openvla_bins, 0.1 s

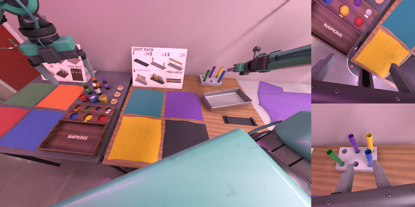R 533 -235 725, -8 -17 98, 100 -7 7, 37. L -291 -93 369, 0 64 77, 94 -27 22, 110. Base. Camera 1418, 0 -64 -77

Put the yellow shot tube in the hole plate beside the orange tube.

130 120 142 129 134 134 85 128 128 128 128 128 128 255 128 128 128
